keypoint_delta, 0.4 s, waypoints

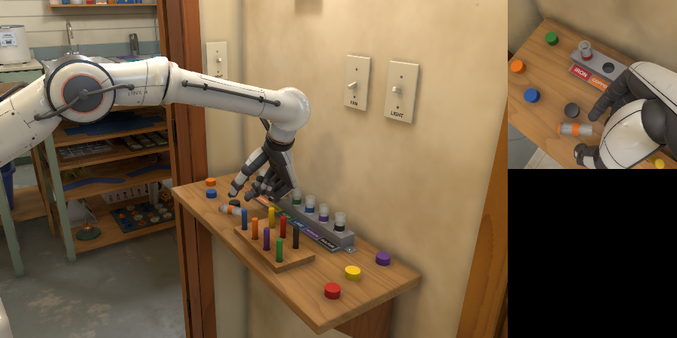R -33 459 987, -67 74 2, 57 49 66, 24, tips 21 34 176, 21 98 178, 9 62 105, -14 57 93, -31 55 85. Camera 528, 0 37 93, 100 1 0

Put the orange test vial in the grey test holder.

R491506470542538545531500556t500500500i500501500m500500500r500500499l500500500
